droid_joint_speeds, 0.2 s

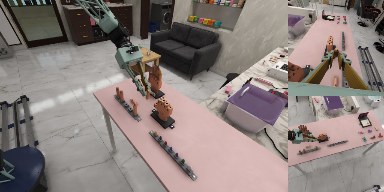R joints 14 64 78 -71 52 -49, 925 -483 966, -1 -76 -65, -100 2 -1, 18. Torso joints 265. Camera 571 -895 1395, 49 58 -65, 79 -62 3

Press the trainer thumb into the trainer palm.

[0.07, 0.18, -0.49, 0.11, 0.06, -0.32, 0.95, 0.000]
